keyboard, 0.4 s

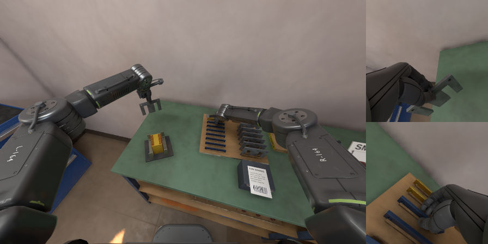R 218 581 558, 1 100 2, 20 -2 98, 12, tips 12 27 104, 20 52 105, 5 51 105, -8 34 56, -18 33 50. L -183 407 548, 9 99 -7, 43 -10 -90, 0, tips 14 -32 105, 19 -45 106, 6 -45 105, -9 -36 47, -18 -35 42. Base. Head 0 46. Camera 1462, 0 72 69, 100 0 0

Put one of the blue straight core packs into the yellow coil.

R> x12 thumb 0 4 0 index 0 -5 0 middle 0 -5 0 L> a17 f36 s17 k3 q7 l7 x1
